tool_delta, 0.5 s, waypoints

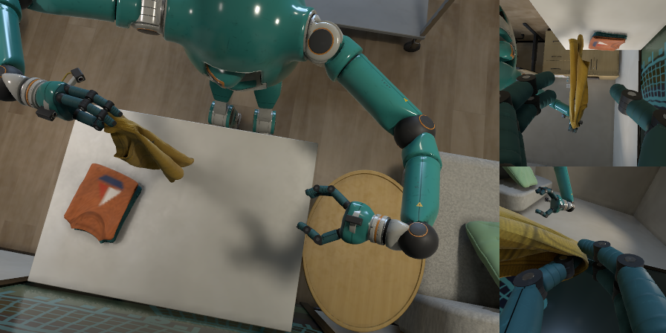R -273 654 237, 94 -5 -33, 7 -94 33, 0, tips 0 -7 145, 12 2 147, -12 1 147. L 129 823 73, -81 51 29, -33 1 -94, 60, tips 0 39 145, 12 -38 146, -12 -38 146. Base. Camera 1179, -1 98 21, 100 1 0

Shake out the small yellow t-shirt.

R522491478507514463501t500531479i500473483m500474484 L500500500500500500501t500500500i500500500m500500500 B500500500
